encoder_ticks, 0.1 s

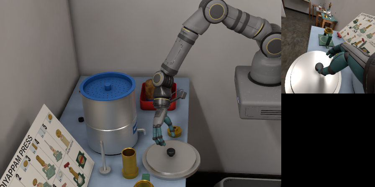R joints -6 52 16 96 60 35 -86, 437 277 838, -38 23 -90, 53 85 0, 50, tips 13 8 105, 18 70 105, 3 70 105. Torso joints 582. Base. Camera 348 1476 1780, 13 -84 -53, -99 -12 -5
1980,2644,2227,3137,2733,2445,1069,50,13,8,105,18,70,105,3,70,105,582,0,0,2048

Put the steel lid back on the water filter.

1987,2683,2241,3130,2747,2421,1034,42,13,13,105,18,68,105,4,68,105,582,0,0,2048
